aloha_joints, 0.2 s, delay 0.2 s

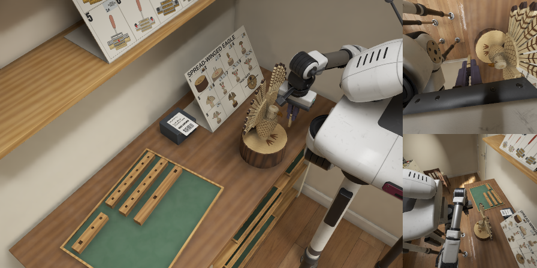R joints 90 108 -29 140 -29 109 158, 383 -27 1208, 0 -1 -100, 100 4 -1, 6. Torso joints 672. Base. Camera 87 864 2209, 38 -50 -78, -80 -60 -1
[1.567, 1.879, -0.509, 2.438, -0.509, 1.897, 2.764, 0.06, 0.672, 0.000, 0.000, 0.000]

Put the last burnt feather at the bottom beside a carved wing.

[1.621, 1.834, -0.533, 2.423, -0.524, 1.899, 2.691, 0.00, 0.673, 0.000, 0.000, 0.000]
